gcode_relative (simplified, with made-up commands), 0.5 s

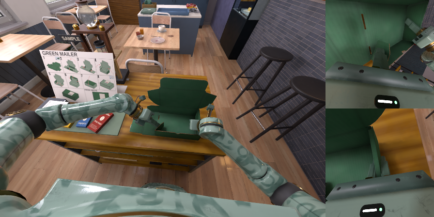R 461 -152 822, 58 -2 -82, -1 -100 2, 9. L 417 64 846, -5 -69 -73, -34 -67 66, 0. Base. Head 6 53. Camera 147 8 1347, 60 6 -80, 10 -100 0

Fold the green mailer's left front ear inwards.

T1 G91 G1 X0.0 Y0.0 Z0.0 A0.0 B0.0 C0.0 S1.8
T2 G91 G1 X-15.2 Y-22.5 Z1.8 A11.3 B7.1 C9.0 S3.5
